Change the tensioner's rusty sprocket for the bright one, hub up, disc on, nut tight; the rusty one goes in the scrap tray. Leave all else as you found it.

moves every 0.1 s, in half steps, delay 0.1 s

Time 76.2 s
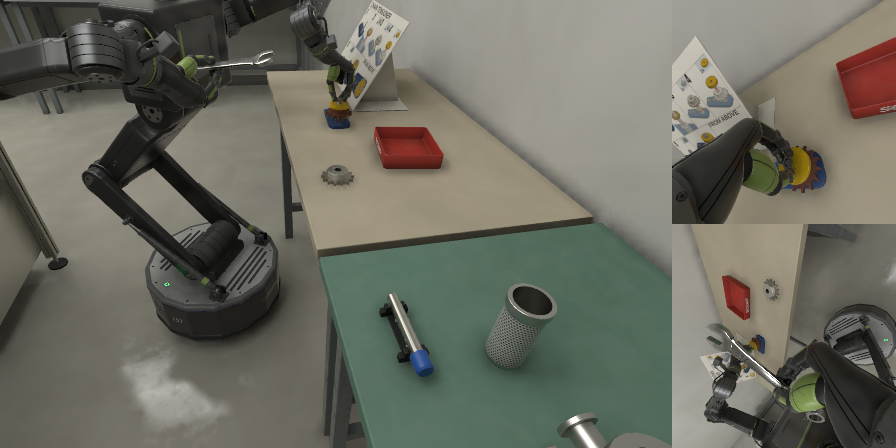C538 R442557442528485595534594505001t516538625i524554626m507555625r490543555l478542550e345559407 L506599528500600499424500434012t514469624i524441625m506442625r489458556l478458551e487531586

L498502500502480500500t500501500i500499500m500499500
L498502500500512500500t500504500i500498500m500498500
L498502502500530500500t500506500i499496500m500496500
L500500502500560500500t501506500i500493500m500491500r500501504l500501503
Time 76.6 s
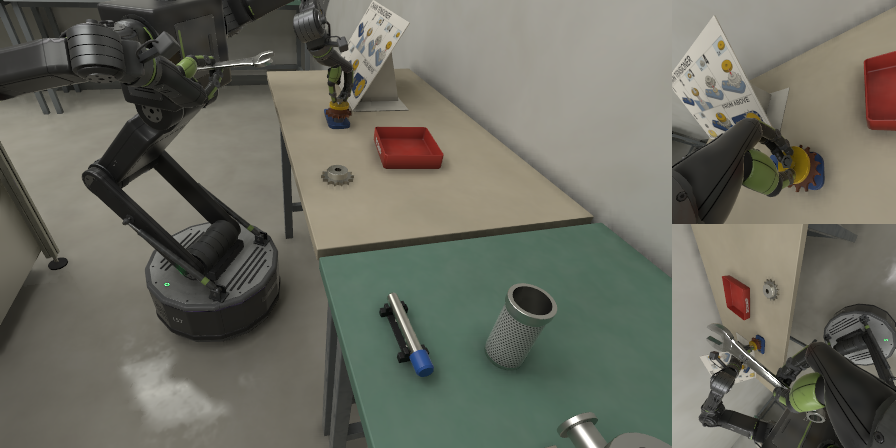C538 R442557442528485595534594505001t516538625i524554626m507555625r490543555l478542550e345559407 L506600528500600500424500435019t514472624i524438626m506439625r489458556l478458551e486529585

L500498502500586500500t501503500i499493499m500491499e492496568
L500496504500600500500i500496500m500494500r501503505l501502506
L500496504498604500500t501499500i500499500m500499500r500501505e483514600
L500498504498606500500r500500505l500500503
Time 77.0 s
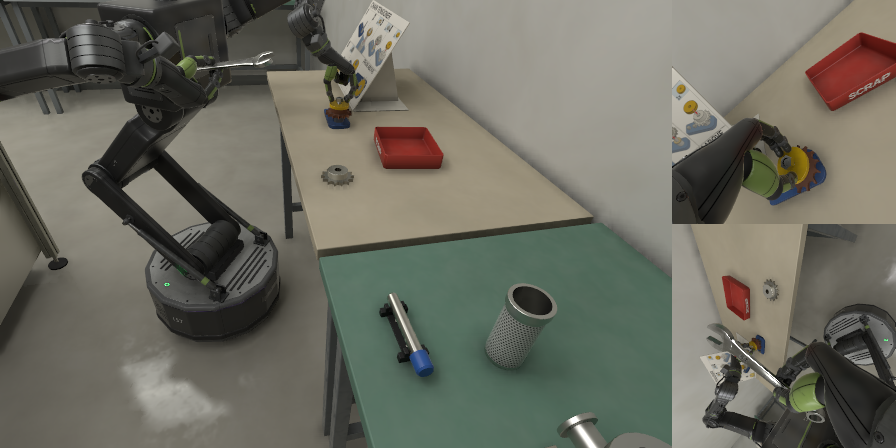C538 R442557442528485595534594505001t516538625i524554626m507555625r490543555l478542550e345559407 L506600528499600500400499498029t515475624i524431625m506431625r490460562l479461557e484530602

L500498504498606498500l500500502e475532598
L500496502498598498500m500501500r500500502
L500496502498590500500e476520562
L500498502498582500500l501500501
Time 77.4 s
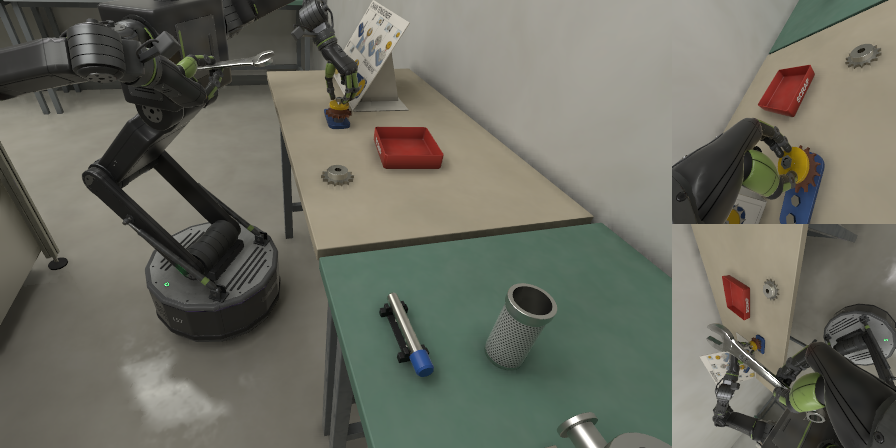C538 R442557442528485595534594505001t516538625i524554626m507555625r490543555l478542550e345559407 L505600528499600501425499566027t515474624i524432625m506432625r490460566l478461559e479535619

L500498502498576500500
L502498502498574500500
L502498502498574500500e510550510
L502498502498578500500e520572500
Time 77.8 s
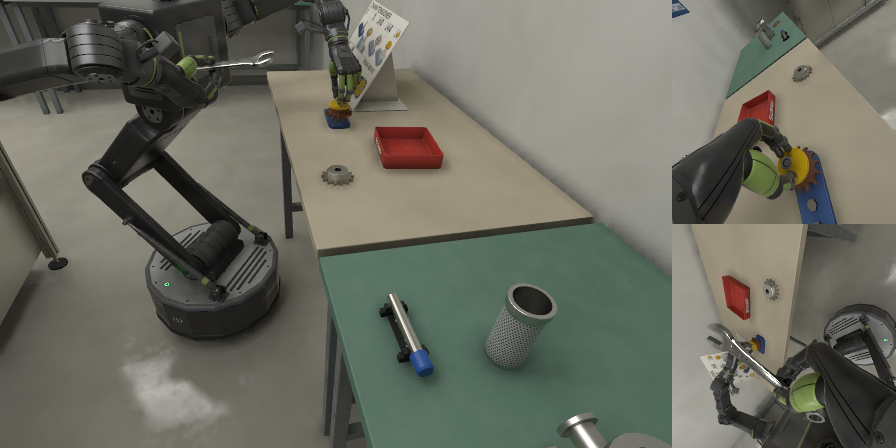C538 R442557442528485595534594505001t516538625i524554626m507555625r490543555l478542550e345559407 L505599528500600501471499596027t515474624i524432625m506432625r490460566l479461559e479543624

L500498504498582500500e526576484
L500500504498592500500
L500500502500600498500
L500498500498604498500
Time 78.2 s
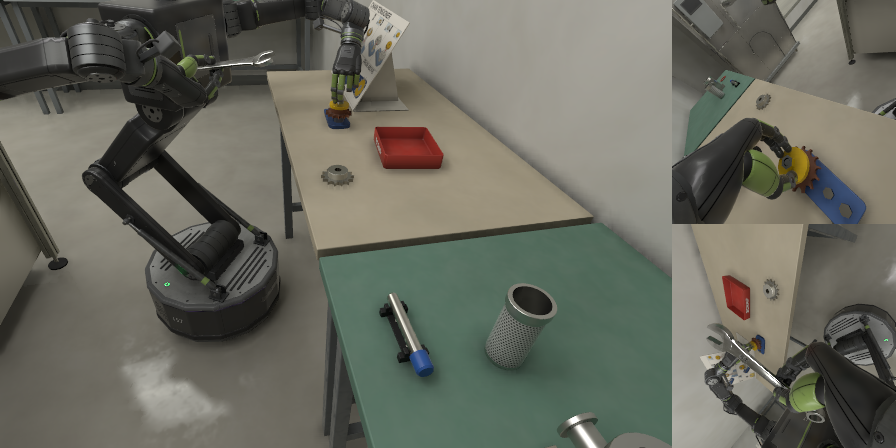C538 R442557442528485595534594505001t516538625i524554626m507555625r490543555l478542550e345559407 L506600528500600501536499593027t515474624i524432625m506432625r490460566l479461559e485555617

L498498500498606498500
L498500502500606498500e533504404
L498500502500604498500t500496500i500505500m500505500e527486400
Rt502512496i498489496m499496498 L500498502500600498500
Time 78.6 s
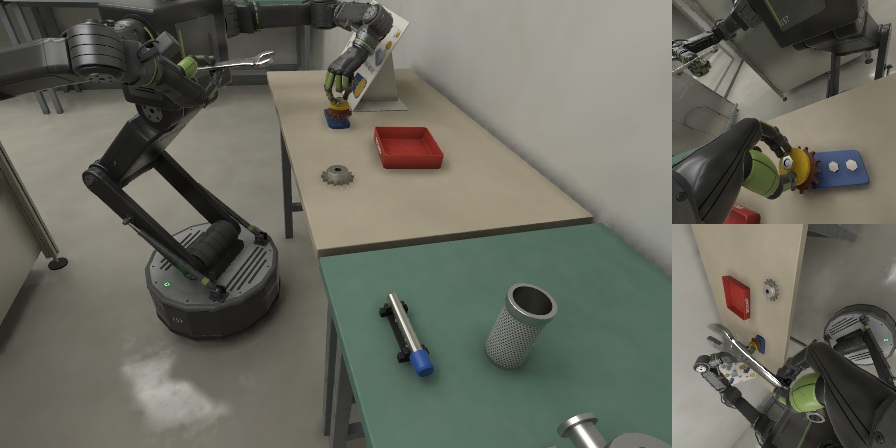C538 R442557442528485595534594505001t516538625i524554626m507555625r490543555l478542550e345559407 L506600528500600499591501541026t515473624i524433625m506433625r490460566l479461559e492557598

L500498502502590498500t500496500i500505500m500505500
L498498502502560498500t500496500i500505500m500505500e506492442
L498500504502528498500t500501500i500505500m500505500
L500500506502508498500i500505500m500505500
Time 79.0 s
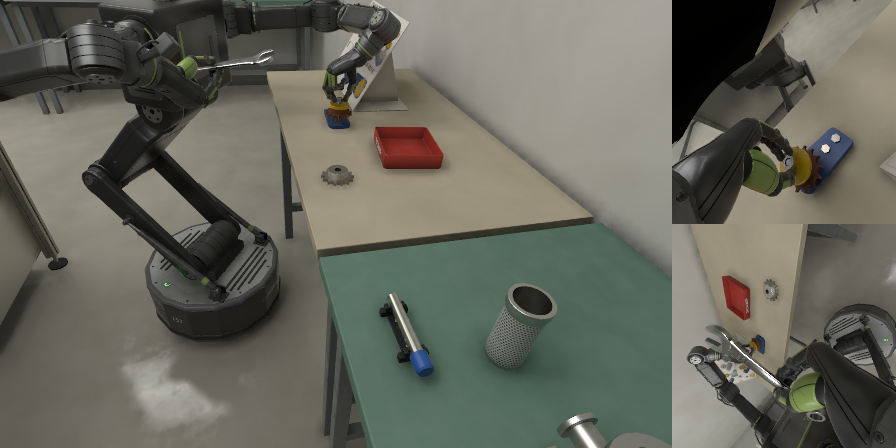C538 R442557442528485595534594505001t515538625i524554626m506555625r490543555l478542550e345559407 L506599528499600500600501497016t515471625i524439626m506440625r490460566l479461559e493556587

Li500501500m500505500
L500498502t500495499i499502499m500501499
Lt501490498i499504498m500503498r500500498l500500498
L500498502500492498500t501490498r500500497
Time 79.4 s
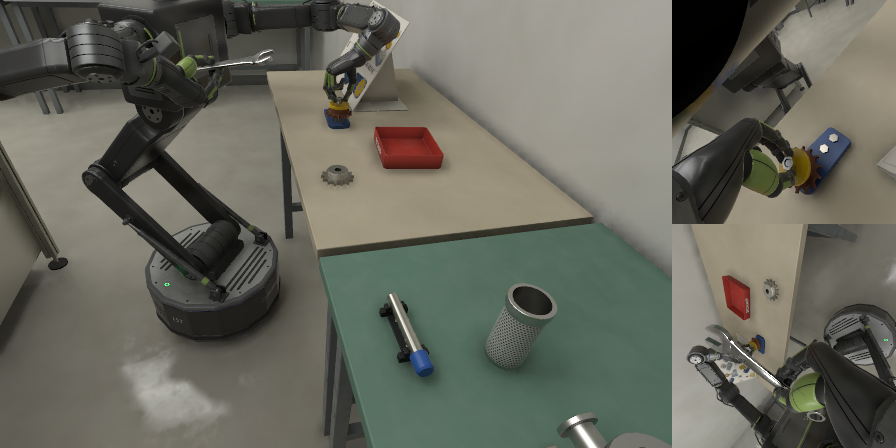C538 R442557442528485595534594505001t515538625i524554626m506555625r490543555l478542550e345559407 L505600528500600500600500496015t515470624i524441625m506441625r490460565l479461559e493556586

L500498502500454500500m500504498l501500497
L500498502500412500500t500492498r500500497e492500574
L500498504500392500500r500500497l501499498
L500496504500388500500t500491498i499505499m500505498l500500498
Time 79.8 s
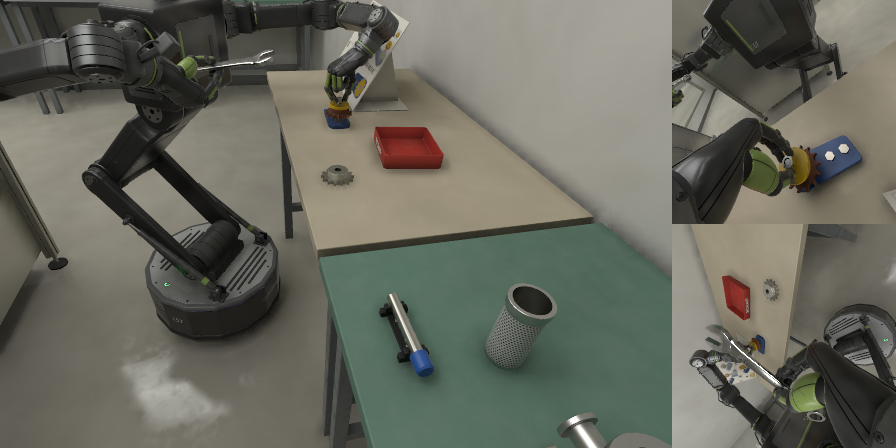C538 R442557442528485595534594505001t515538625i524554626m506555625r490543555l478542550e345559407 L506600528500600501588499548014t515469624i524441625m506441625r490460562l479460556e491556600

L500496502500388500500t501490497i499506498m500506497r500500497l500500498e467492600
L500496502500390500500t501489497m500507497l500500498
L500498502498394500500r500499497l500499498e462476578
L500498502498402500500m499507497l500499498e464462560
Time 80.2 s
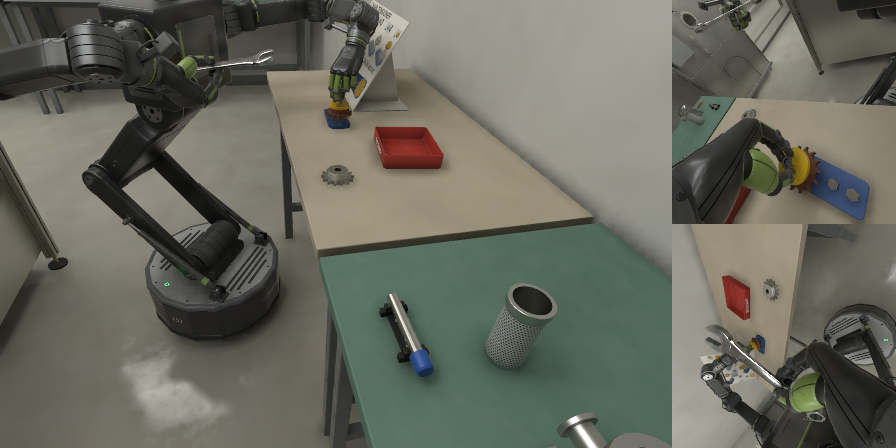C538 R442557442528485595534594505001t515538625i524554626m506555625r490543555l478542550e345559407 L506600528500600501526499597013t515469624i524442625m507441625r490460559l479460553e484553618

L498498502498410500500r500499498l500499498
L498498502500418500500
L500498502500422502500
L500498502500422502500r500499499l500499499
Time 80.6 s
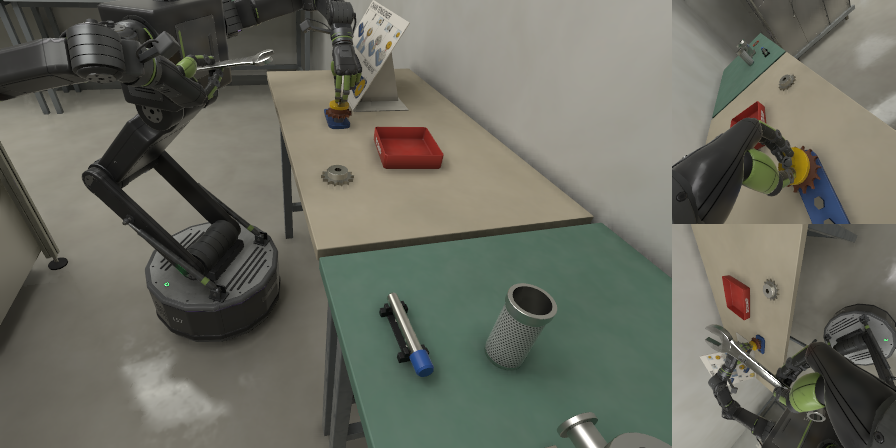C538 R442557442528485595534594505001t515538625i524554626m506555625r490543555l478542550e345559407 L506600528500600501464499593013t515469624i524442625m506441625r490459557l478459551e480545624

L498500502500422500500e498458484
L498500502500420500500
L498500502500414500500r499498499
L498500502500404500500e522466432
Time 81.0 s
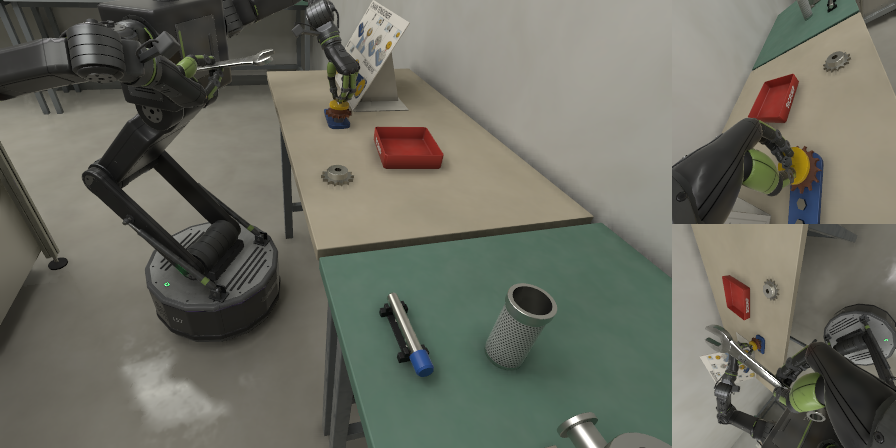C538 R442557442528485595534594505001t515538625i524554626m506555625r490543555l478542550e345559407 L506600528499600500418500557013t515469624i524442625m506441625r490458556l478458551e481538619

Rt501511496i497488495m500496498 L498500502502396500500
L498500502502390502500
L498500500502388502500e523474388
L498502502502386502500
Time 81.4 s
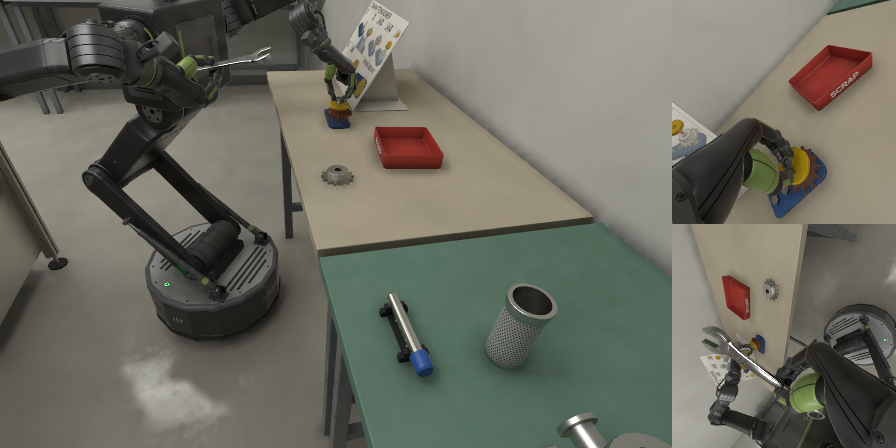C538 R442557442528485595534594505001t515538624i525553626m506555625r490543555l478542550e345559407 L506599528500600499402500482013t515469624i524442625m506441625r490457555l478458551e486532599

L498500502502418502500t501495499i499502500m500503499
L496500502502464502500t500501500i500499500m500499500
L496500502502502502500t500502500i500498500m500498500
L498500502500522500500t500504500i500496500m500496500
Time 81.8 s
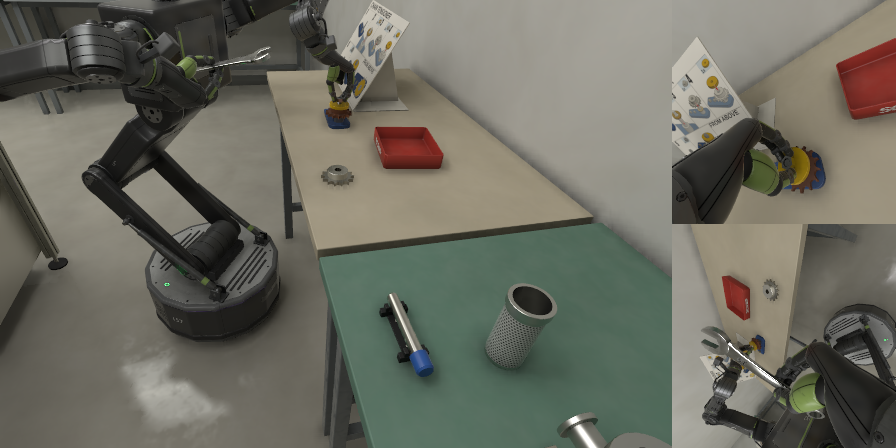C538 R442557442528485595534594505001t515538624i525553626m506554625r490543555l478542550e345559407 L506599528500600500413500450016t515470624i524440625m506439625r490457555l478458551e487531590

L498500502500542500500t500512500i501488500m500487500r500502502l500501502e496498534
L498498504500562500500t500522500i500476500m500476500r500501504l500501503
L500498504500572500500t500521500i499478500r500502507l501502506
L500498504498576500500t500513500i499484500m500485500l501501503e486514574
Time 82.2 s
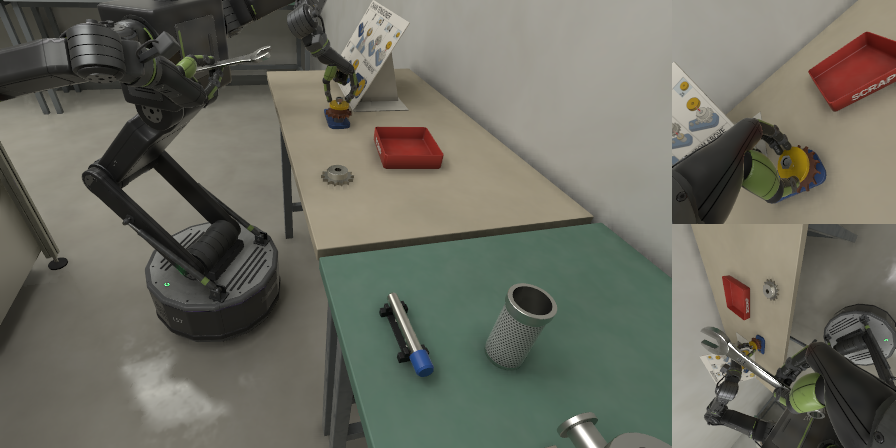C538 R442557442528485595534594505001t515538624i525553626m506554625r490543555l478542550e345559407 L506600528500600500401500489056t515489624i524419625m506418625r490458560l478459554e486532600

L498498502498576500500l501502503
L498498502498576500500r500500502l501501503
L500498502500556500500r500500502
Lr500500502
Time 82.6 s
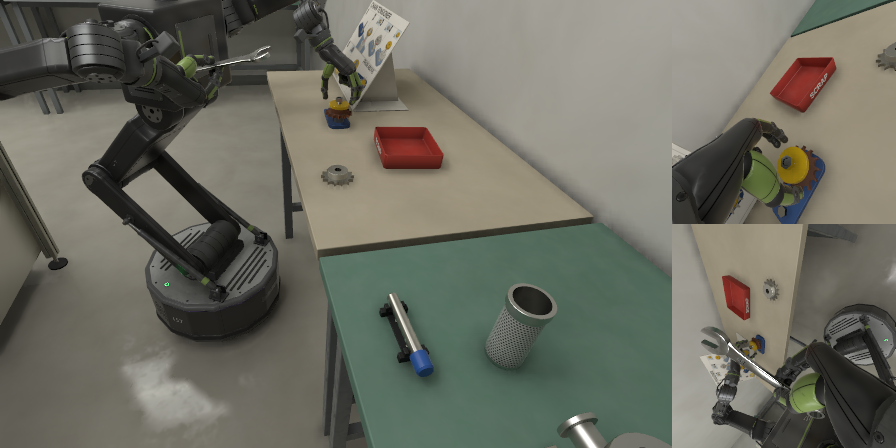C538 R442557442528485595534594505001t515538624i525553626m506554625r490543555l478542550e345559407 L505600528500600500408499540068t515494624i524412625m506411625r490459564l479461558e482537614

L500498502498504500500r500500502l500500502
L500498502498500500500l500500501
hold
Rt503512496
Lr500501500
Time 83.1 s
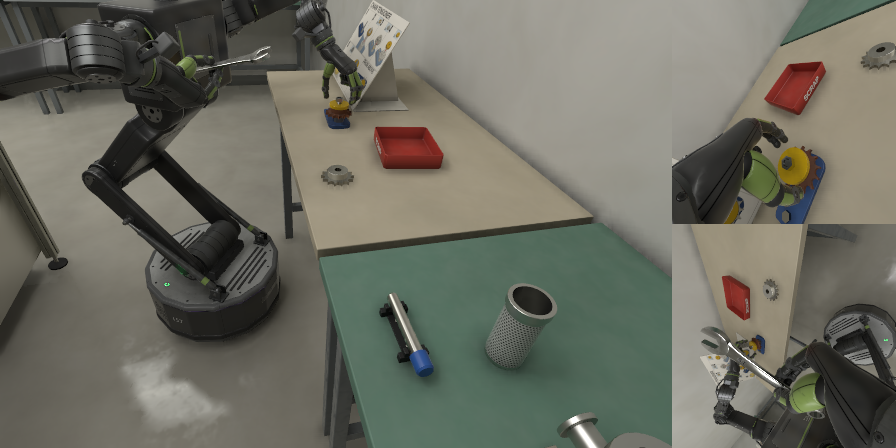C538 R442557442528485595534594505001t515538624i525553626m506554625r490543555l478542550e345559407 L506599528500600500409500542068t515494624i524412625m506411625r490459566l479461559e482537615

L500508502
L498522502t500499500i500501500m500501500e504504494
L498524502t500495500i500505500m500505500
hold
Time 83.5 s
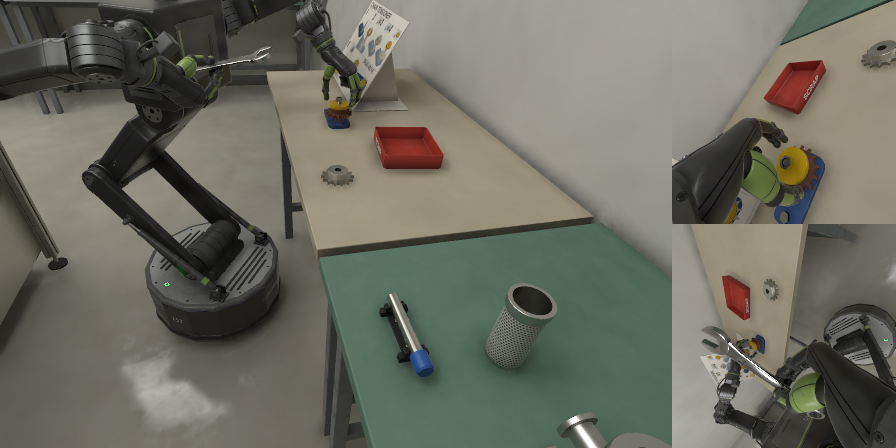C538 R442557442528485595534594505001t515538624i525553626m506554625r490543555l478542550e345559407 L505602528500600500409500542067t515494624i524412625m506412625r490460566l479461559e483538614

Lt500495500i500505500m500505500
Lt500496500i500505500m500505500
Lt500496500i500505500m500505500
Lt500496500i500505500m500505500
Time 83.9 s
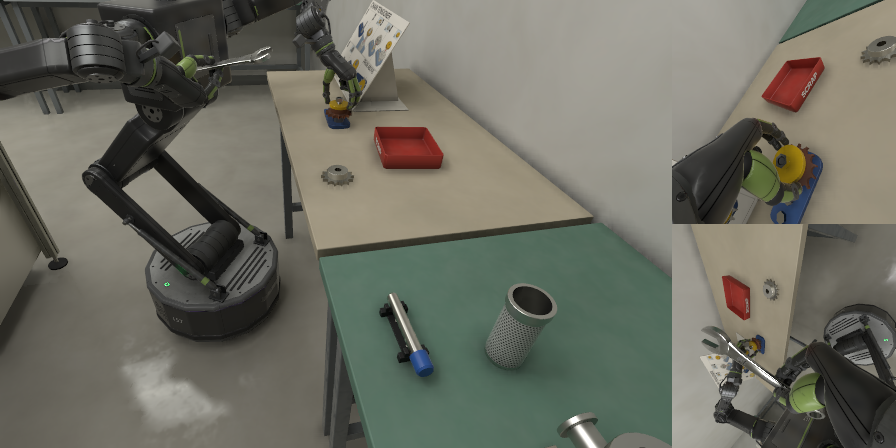C538 R442557442528485595534594505001t515538624i525553626m506554625r490543555l478542550e345559407 L506603528500600500409500542054t515488624i524419625m506419626r490460566l479461559e483538614

Lt500499500i500501500m500501500
Lt500494500i500502500m500502499r500500499l500500499
Lt501488499i499504500m500504499r500500497l501500497
Lt501486498i499505499m500506498
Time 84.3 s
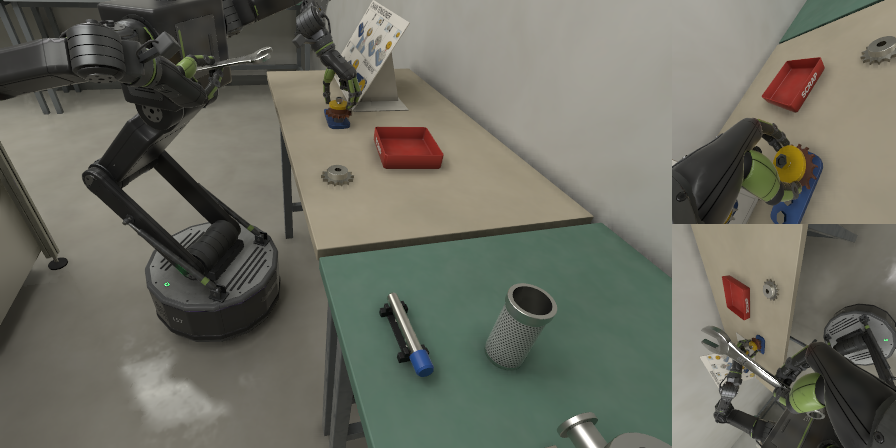C538 R442557442528485595534594505001t515538624i525553626m506554625r490543555l478542550e345559407 L506603528500600500409500542052t515487625i524420626m506420625r490460565l479461558e483538614

Lt501486498i499507499m500507498r500500497l501499497
Li499508499m500508498r500500497l501500497
Lm500508499l500500498
Lr500500497l500500498
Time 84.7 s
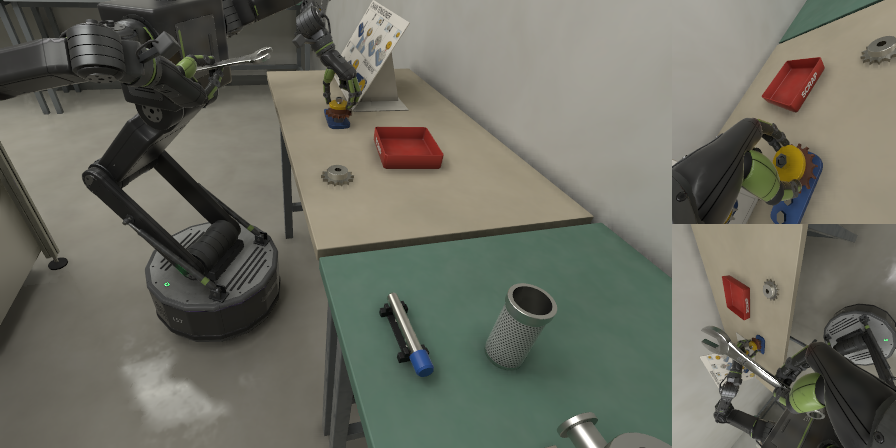C538 R442557442528485595534594505001t515538624i525553626m506554625r490543555l478542550e345559407 L506603528500600500409500542051t515486624i524421625m506421625r490460561l479461555e483538614

hold
L500494504m500507499r500499497l500499498
L500484504
L498476502
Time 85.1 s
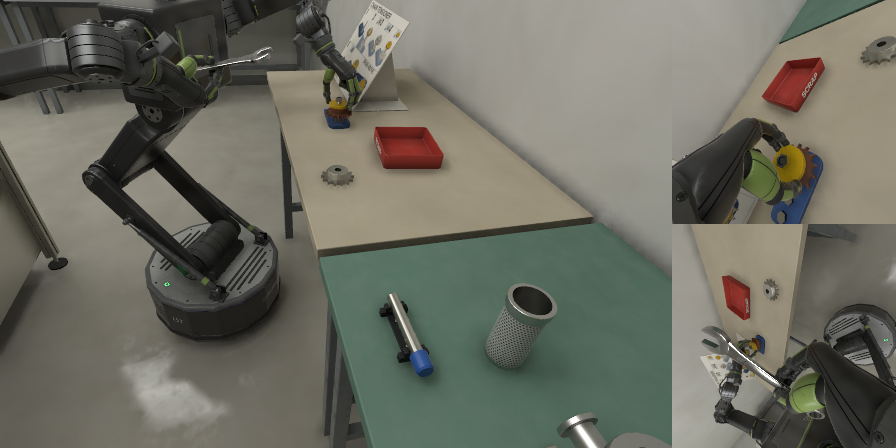C538 R442557442528485595534594505001t515538624i525553626m506554625r490543555l478542550e345559407 L506602528500600500409500542051t516486624i524421625m506421625r490460558l479460553e483537615

L498472502t499486498i500507499r500499499l500499499
L500472502
L500474504
L498480504r500499499l500499499
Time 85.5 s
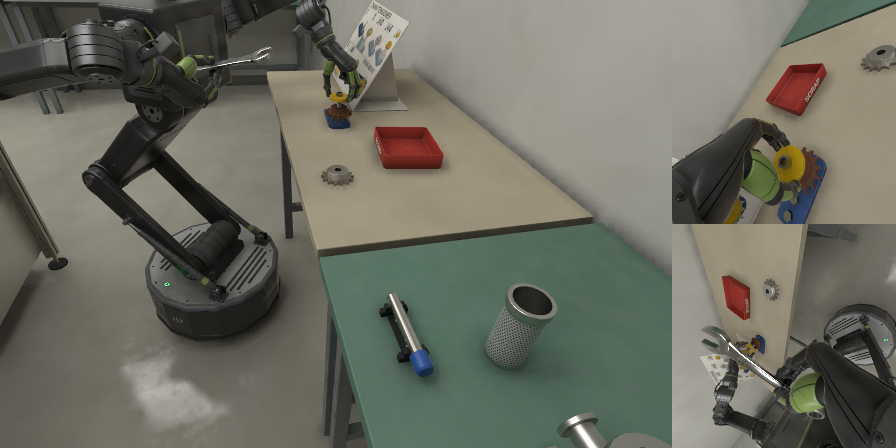C538 R442557442528485595534594505001t515538624i525553626m506554625r490543555l478542550e345559407 L506597528500600500409500542051t514486624i524421625m506420625r490459557l478459552e481535615

hold
hold
L504498502t502486499r499499499
L522498500
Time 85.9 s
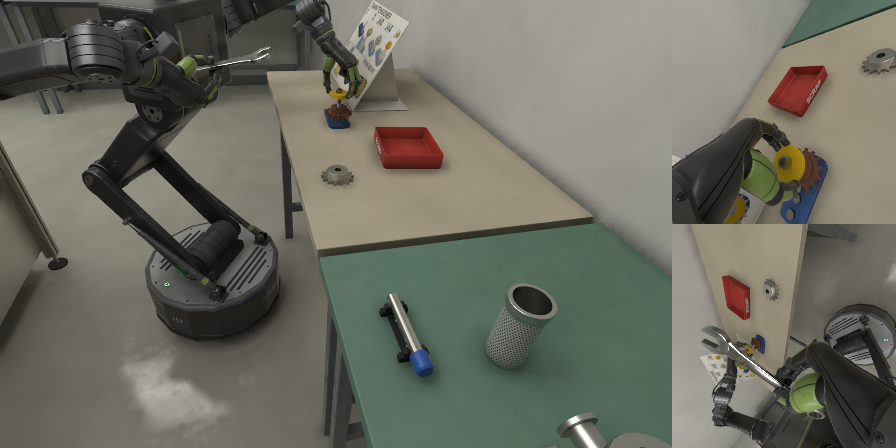C538 R442557442528485595534594505001t515538624i525553626m506554625r490543555l478542550e345559407 L506595528500600500409500542051t514487624i524422625m506421625r490458556l478458551e481535615

L540498500
L560498500e504502492
L574496500e506502488
Rm500495498 L582494500e508506486
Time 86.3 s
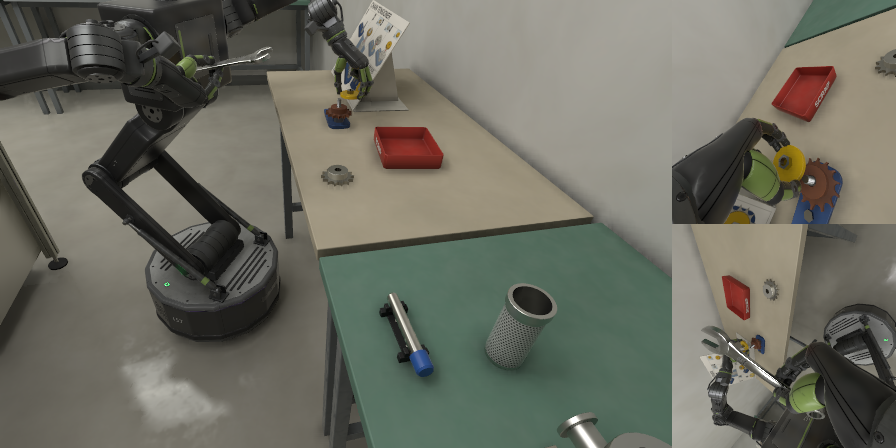C538 R442557442528485595534594505001t515538624i525553626m506554625r490543555l478542550e345559407 L518595528499600500409499542051t515487625i524422625m506421625r489457556l478458551e482536614

L578498500e510510484
L570512500e512516484
L556530502e514520484
L532546502e512522488
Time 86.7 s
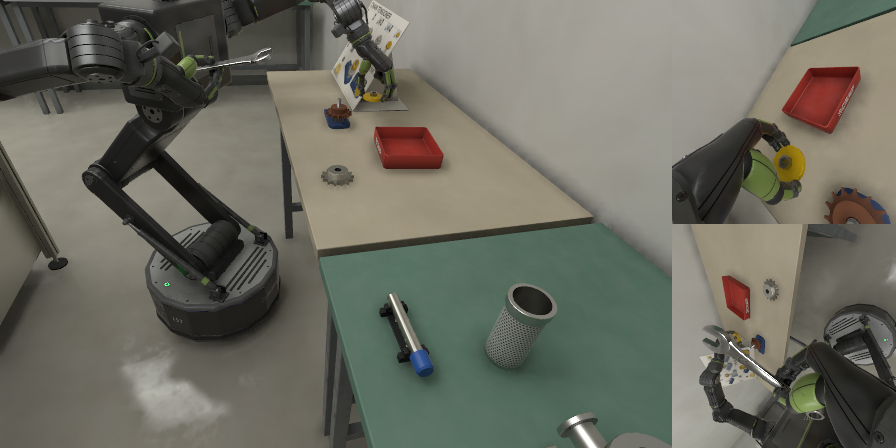C538 R442557442528485595534594505001t515538624i525553626m507554625r490543555l478542550e345559407 L533598527499600500409499542051t515487625i524422625m506421625r489457556l478458551e485539610

L512558502
L502560502
L500558504
L498544504
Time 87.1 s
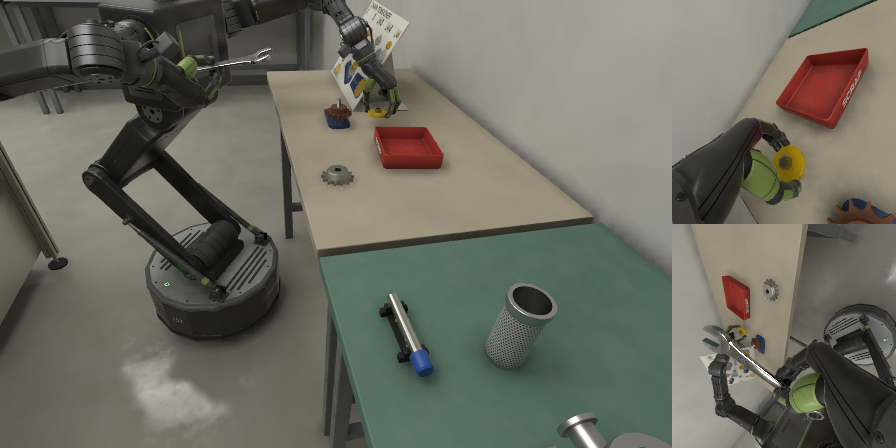C538 R442557442528485595534594505001t515538624i525553626m507554625r490543555l478542550e345559407 L535611527500600500409499542051t515487625i524422625m506421625r489457556l478458551e487545608

L498532502
L498520502
L498514502t500489499i499505500m500505499
Lt500496500i500502500m500502500
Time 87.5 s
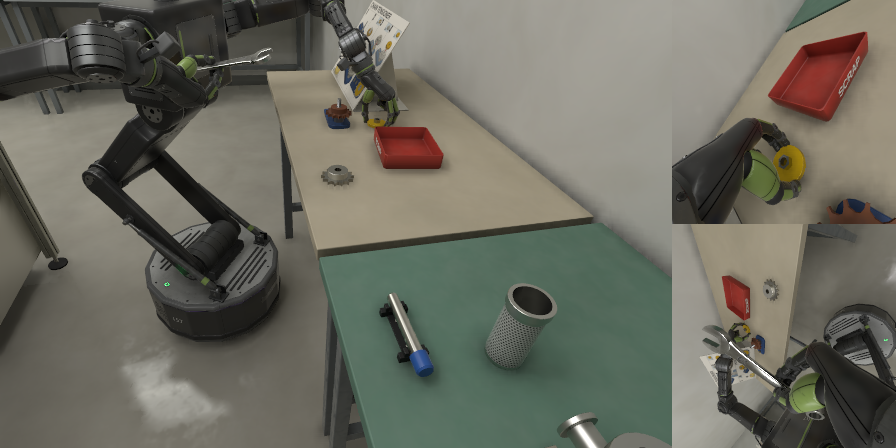C538 R442557442528485595534594505001t515538624i525553626m507554625r490543555l478542550e345559407 L535617527500600500409500542051t515487625i524421625m506421625r489457556l478458551e488548608

Lt500501500i500499500m500499500
L498500504t500503500i500497500m500496500
Lt500505500i500495500m500494500
Lt500507500i500492500m500491500r500500503l501502503
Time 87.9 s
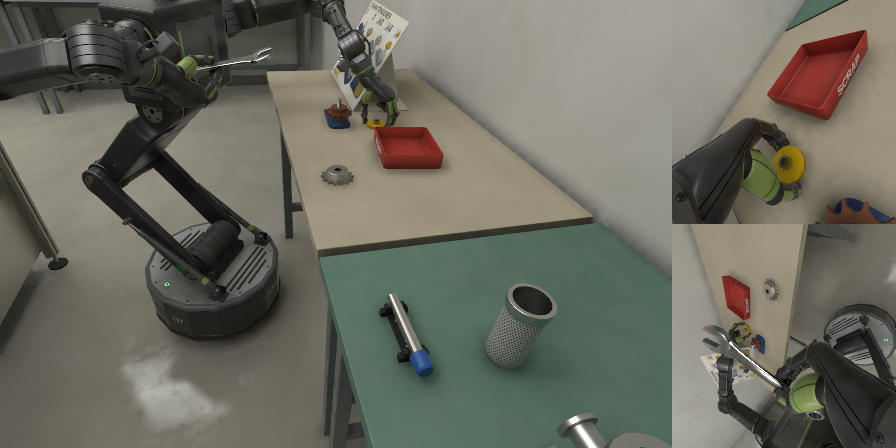C538 R442557442528485595534594505001t515538624i525553626m507554625r490543555l478542550e345559407 L535617527500600500409500542057t515490625i524418625m506418625r489457556l478458551e488548608

L500500502t500504500i500494500m500492500r500501504l500501503
Lm501493500r500502507l501502505
Lr500501504l500501503
Lr500500504
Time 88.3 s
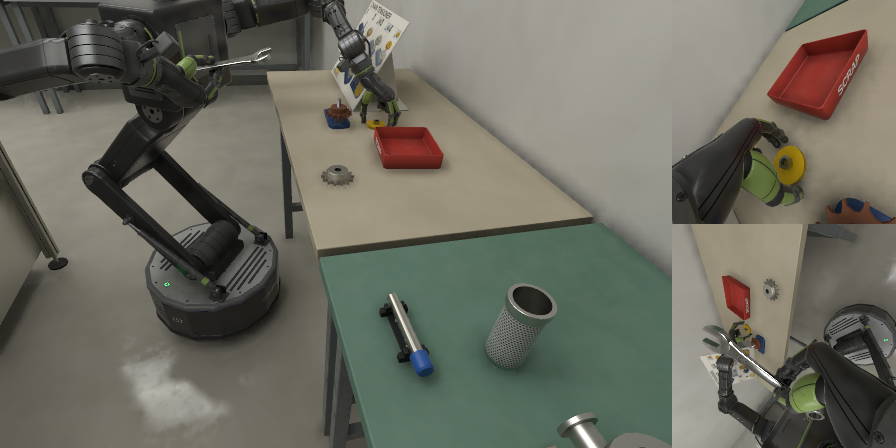C538 R442557442528485595534594505001t515538624i525553626m507554625r490543555l478542550e345559407 L535617527500600500409500542068t515494625i524413625m506411625r490459562l478460556e488548608

Lr500500502l500500502
Lr500500502
Lm500499501r500500502
L500496502m500500501l501500502
L500482502e498486498
L500464502m500501501r500501501
